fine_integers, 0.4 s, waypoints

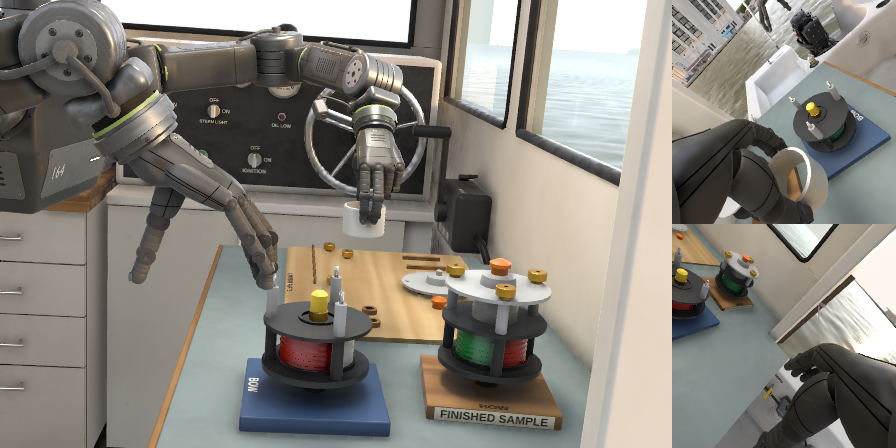R 424 -440 269, 0 0 -100, 94 34 0, 81, tips 13 -10 103, 18 89 104, 3 90 105, -11 90 102, -24 88 86. L 520 64 224, 0 1 -100, -24 97 1, 54, tips 13 -4 105, 20 -71 106, 5 -71 105, -9 -35 47, -18 -36 43. Base. Camera 596 -1068 467, -10 97 -23, 99 12 7
42350,-43988,26867,-18033,-25674,-40,8060,1254,-1038,10328,1775,8900,10427,331,8963,10528,-1055,8991,10218,-2367,8785,8576,52011,6421,22396,3860,-31141,-89,5428,1251,-396,10474,2007,-7114,10553,509,-7056,10490,-873,-3517,4744,-1844,-3561,4279,0,0,0

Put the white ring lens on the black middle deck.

42334,-44013,26857,-18029,-25672,-53,8060,1252,-1034,10330,1776,8898,10428,330,8961,10529,-1056,8989,10218,-2367,8783,8577,48641,-8799,22124,-932,-31408,21,4061,1337,-1344,10478,1906,-6569,10545,509,-6503,10409,-890,-3532,4739,-1793,-3483,4335,9,-1,0
